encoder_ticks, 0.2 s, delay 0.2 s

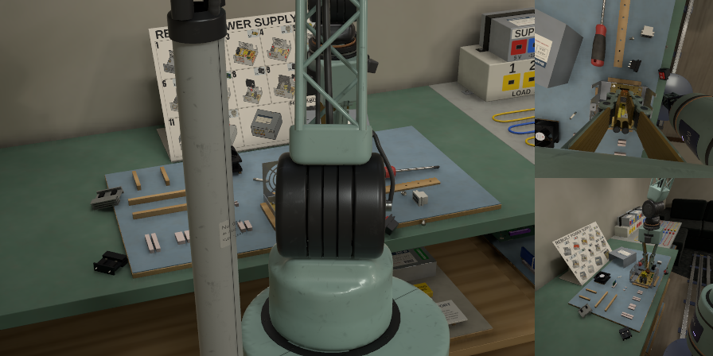R joints 40 21 142 -1 17 70, 381 -294 90, 0 -1 -100, -95 32 -1, 14. Torso joints 67. Base. Camera -717 609 816, 73 -50 -46, -58 -82 -3
2501,2287,3664,2041,2236,2841,14,67,0,0,2048

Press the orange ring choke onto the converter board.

2506,2310,3666,2049,2216,2828,0,67,0,0,2048
